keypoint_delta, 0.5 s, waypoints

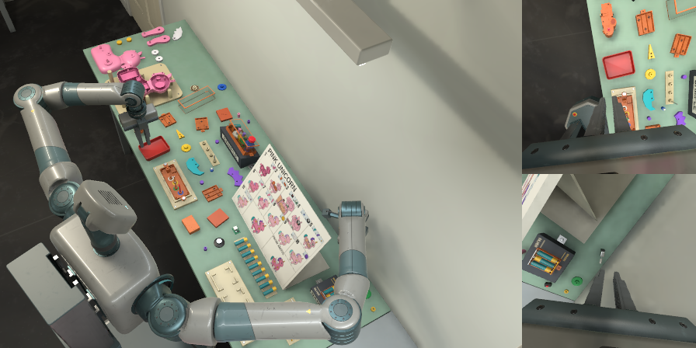R 379 1475 775, 24 96 13, 50 -24 83, 21. L -384 1453 1170, 0 100 0, 88 0 48, 15. Base. Camera 2421, 3 81 58, 100 -4 0

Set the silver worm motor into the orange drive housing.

R500623499500499501499499501 L500500500500500500500500500 B500500500
